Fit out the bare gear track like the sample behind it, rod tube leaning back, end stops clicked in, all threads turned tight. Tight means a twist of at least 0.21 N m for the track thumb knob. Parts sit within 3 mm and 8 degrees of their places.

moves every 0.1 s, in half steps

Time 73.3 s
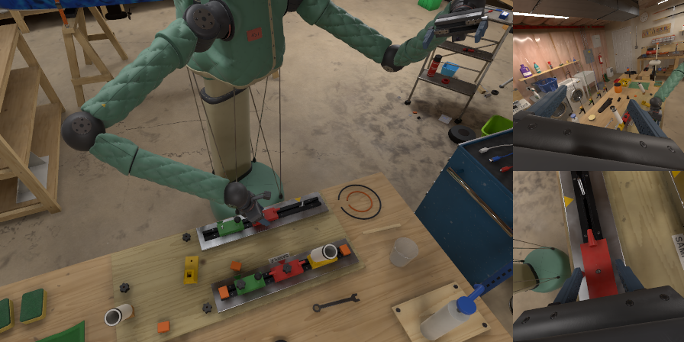C550 R506772417547587516533500406061e369666428 L627612450446507416425542551110e652701582

R499468501
R494438497499496501500
R479418487496488504500
R463418480493478504500
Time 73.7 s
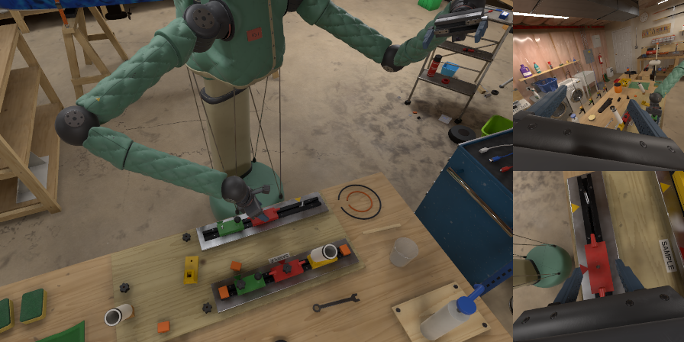C550 R503760415544588517538499408061e366661430 L627612450446507416425542551110e652701582

R445436470490470507500
R437460464489466508500
R433480460487464510500
R433492460486464508500
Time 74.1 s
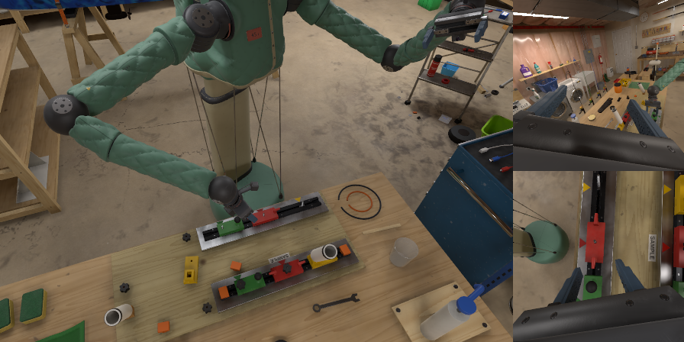C550 R490753407535592519560494420061e360655434 L627612450447507416425542551110e652701582

R433498460486462508500
R434498461487464510500
R431498458486462511500
R431498458486462511500
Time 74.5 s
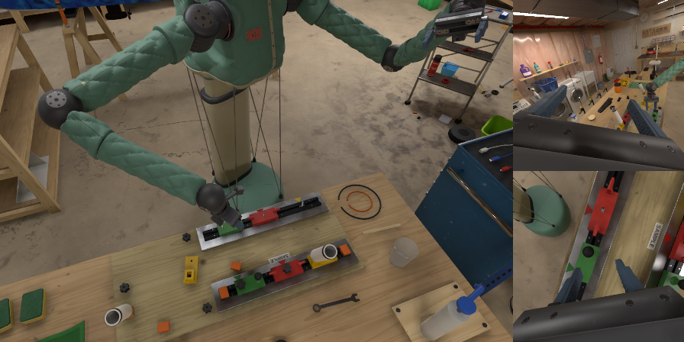C550 R476754398524596518579491440061e357651436 L627612450447507416425542551110e652701582

R433498460487464510500
R434498458486464508500
R433498457486464508500
R433496457484462510500
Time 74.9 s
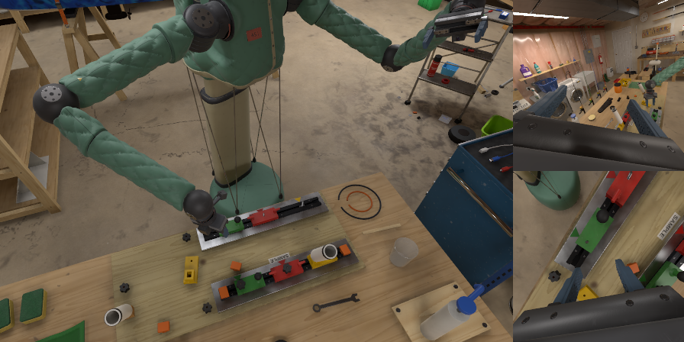C550 R463754389514598513592492463061e354649439 L627612450447507416425542551110e652701582

R433496457486464511500
R433498457487464510500
R433504457487462510500
R435512460486464508500
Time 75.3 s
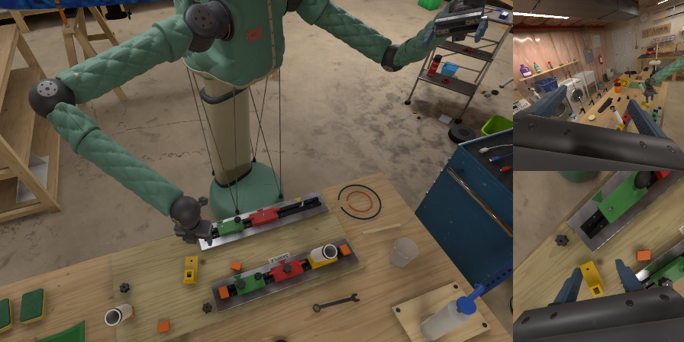C550 R450754381506600507599495486061e351646441 L627612450447507416425542551110e652701582

R442528464486468508500
R451540470490474507500
R470546481494482506500
R486540491
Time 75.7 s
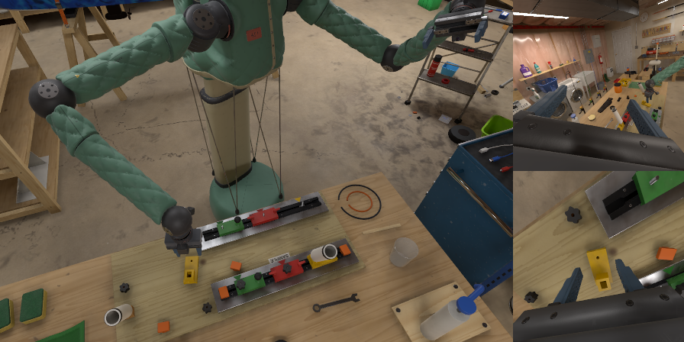C550 R440764374500600501600500506061e351647441 L627612450447507416425542551110e652701582

R497524500497498500500
R500506503
hold
hold
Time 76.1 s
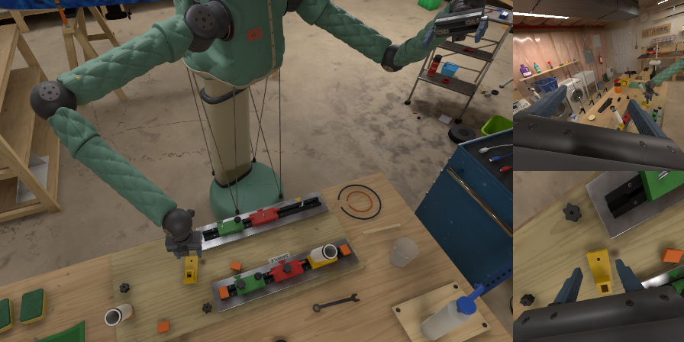C550 R440766374500600500600500506061e351647441 L627612450446507416425542551110e652701582

R500518503
R500540503
R500552503
R500544503
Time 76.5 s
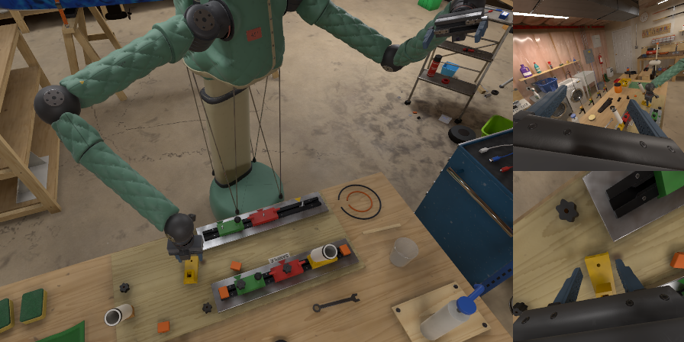C550 R440774374500600500600500506061e353650439 L627612450447507416425542551110e652701582

R500536503
R501524504e521520482
R499512504e519514485
hold
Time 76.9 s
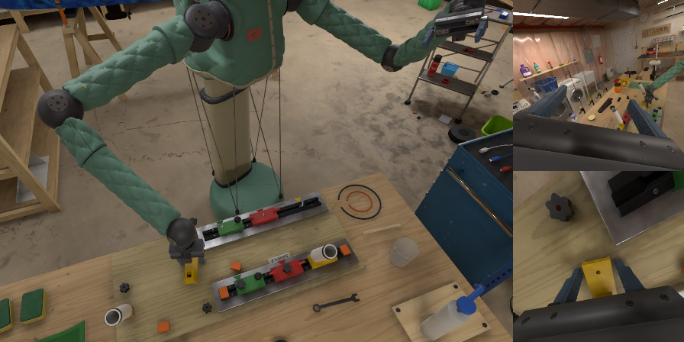C550 R440779374500600500600500506061e355652438 L627612450447507416425542551110e652701583

hold
hold
R501496501500502500460
R501496501500502500460
R500496503500500500460
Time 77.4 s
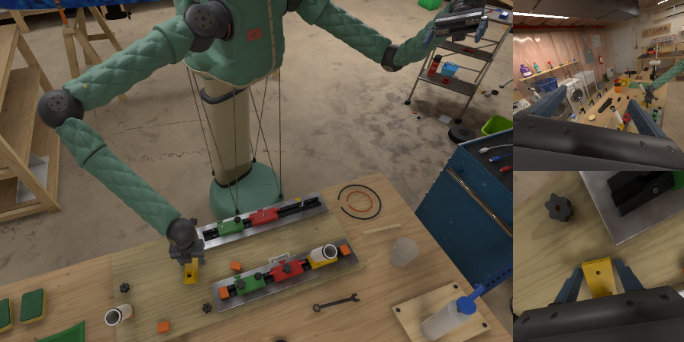C550 R440779374500600500600500505050e356653437 L627612450447507416425542551110e652701582

R500496503500500500460
R500496503499500501490
R500496503499500501490
R500496503500500500490
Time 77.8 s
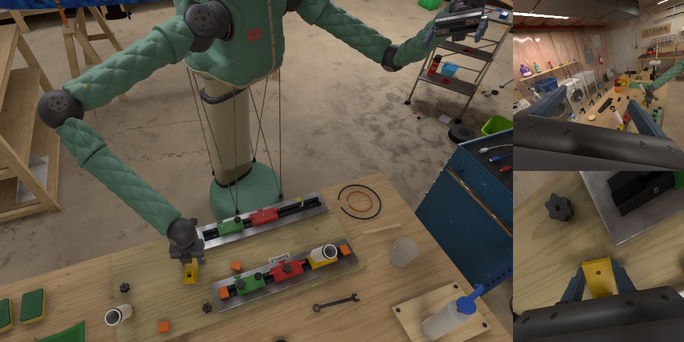C550 R440779374500600500600500505046e356653437 L627612450447507416425542551110e652701582

hold
R500496503
hold
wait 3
R500470503
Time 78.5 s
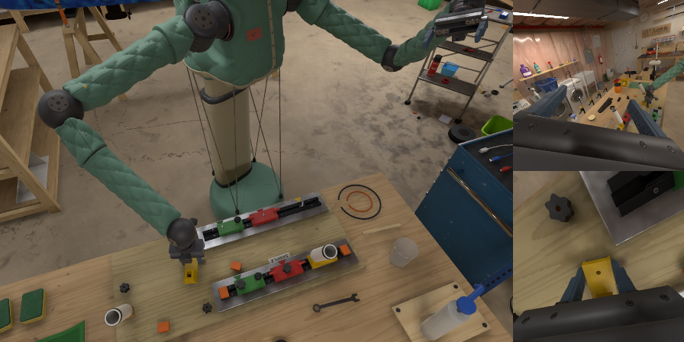C550 R440779374500600500600500505046e356653437 L627612450447507416425542551110e652701582

R501442504
R510414507500502500500
R520406514500506500500
R538412524500514500500
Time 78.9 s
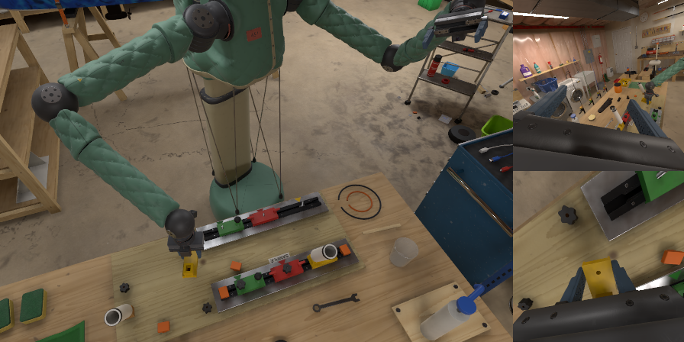C550 R441768374500600500600500504046e352648440 L627612450447507416425542551110e652701583

R555432533500520500500
R576460543500526500500
R589478550500532500500
R597490553500534500500
